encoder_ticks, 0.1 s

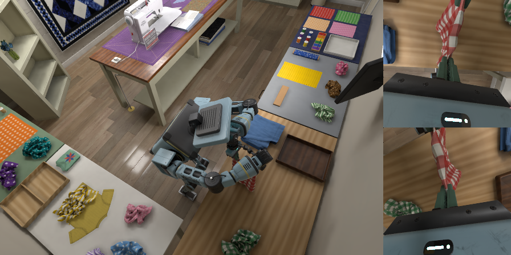R joints 137 7 -88 61 -67 105 -111, 545 -18 272, -16 4 -99, 18 98 1, 3. L joints 139 17 -80 113 95 -96 86, 424 6 268, 31 -5 -95, -18 -98 -1, 4. Torso joints 373. Base. Camera 561 -648 1576, -33 46 -82, 87 48 -8
3609,2123,1047,2744,1285,3239,781,3,3630,2242,1135,3329,3126,956,3025,4,373,0,0,2048

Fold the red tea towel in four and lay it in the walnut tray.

3627,2115,1051,2708,1284,3243,801,0,3639,2257,1151,3309,3125,948,2947,0,373,0,0,2048
